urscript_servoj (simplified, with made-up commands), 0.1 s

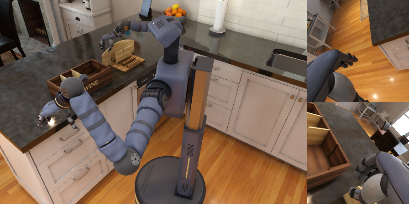R joints 111 75 -102 103 85 -48 16, 586 -360 1100, 20 6 -98, 94 27 21, 21, tips 15 29 124, 21 65 125, 4 65 125, -12 65 122, -28 67 109. L joints -15 83 65 110 91 -104 14, 368 487 1218, 0 0 -100, -100 0 0, 96, tips 15 12 123, 21 -106 124, 4 -106 125, -13 -107 122, -28 -104 102. Torso joints 697. Base. Camera -163 1043 1860, 22 -76 -62, -96 -28 1
right: servoj([1.9330, 1.3065, -1.7828, 1.7910, 1.4838, -0.8463, 0.2745])
right: rq_move(199)
right: set_thumb([0.015, 0.029, 0.124])
right: set_index([0.021, 0.065, 0.125])
right: set_middle([0.004, 0.065, 0.125])
right: set_ring([-0.012, 0.065, 0.122])
right: set_little([-0.028, 0.067, 0.109])
left: servoj([-0.2591, 1.4503, 1.1424, 1.9147, 1.5801, -1.8165, 0.2405])
left: rq_move(0)
left: set_thumb([0.015, 0.012, 0.123])
left: set_index([0.021, -0.106, 0.124])
left: set_middle([0.004, -0.106, 0.125])
left: set_ring([-0.013, -0.107, 0.122])
left: set_little([-0.028, -0.104, 0.102])
set_torso([0.697])
set_base([0.000, 0.000, 0.0000])

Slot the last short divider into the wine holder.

right: servoj([1.9419, 1.3702, -1.7731, 1.8198, 1.3633, -0.9106, 0.4191])
right: rq_move(198)
set_base([0.000, 0.000, -0.0003])
